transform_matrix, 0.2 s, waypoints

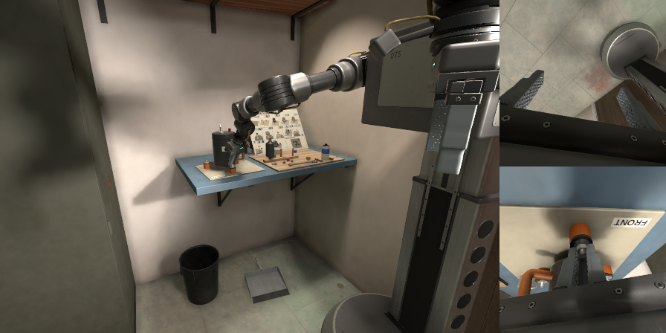R 530 -544 56, 23 -40 -89, 86 51 -1, 13. L 401 301 283, 0 -1 -100, -73 -69 0, 110. Base. Camera 717 525 356, -24 -93 -28, -97 25 -3
right matrix: -0.454 0.862 0.226 0.530 0.765 0.507 -0.397 -0.544 -0.457 -0.007 -0.890 0.056; gripper: 0.013
left matrix: 0.685 -0.728 0.001 0.401 -0.728 -0.685 -0.005 0.301 0.004 0.003 -1.000 0.283; gripper: 0.110
base: 0.000 0.000 0.000

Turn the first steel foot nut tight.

right matrix: 0.284 0.947 -0.147 0.531 0.846 -0.320 -0.427 -0.543 -0.451 -0.003 -0.892 0.056; gripper: 0.000
left matrix: 0.685 -0.729 0.003 0.401 -0.729 -0.685 -0.005 0.300 0.005 0.001 -1.000 0.283
